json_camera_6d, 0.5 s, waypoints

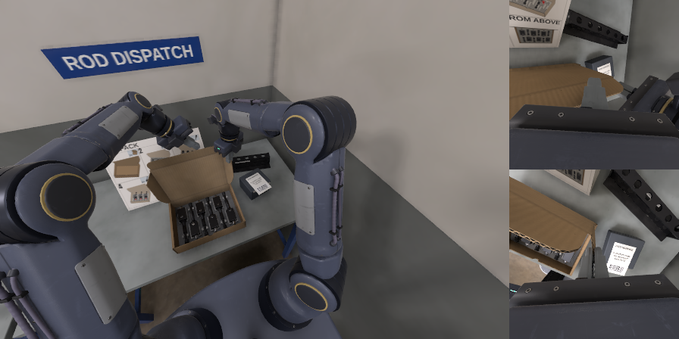R -103 -42 688, -12 60 79, 57 -61 55, 2. L -219 -89 633, 43 30 85, 82 -53 -23, 0. Base. Head -23 48. Camera 1588, 0 -67 -75
{"right": {"position": [-0.103, -0.042, 0.688], "rotation": [-0.811, -0.520, 0.267, 0.572, -0.611, 0.547], "gripper": 0.002}, "left": {"position": [-0.219, -0.089, 0.633], "rotation": [-0.378, -0.794, 0.476, 0.818, -0.527, -0.231], "gripper": 0.000}, "base": [0.000, 0.000, 0.000], "head": [-0.405, 0.841]}

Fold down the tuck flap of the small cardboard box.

{"right": {"position": [-0.103, -0.042, 0.689], "rotation": [-0.810, -0.520, 0.269, 0.573, -0.610, 0.546], "gripper": 0.000}, "left": {"position": [-0.209, -0.069, 0.619], "rotation": [-0.371, -0.796, 0.478, 0.819, -0.523, -0.236], "gripper": 0.000}, "base": [0.000, 0.000, 0.000], "head": [-0.405, 0.841]}
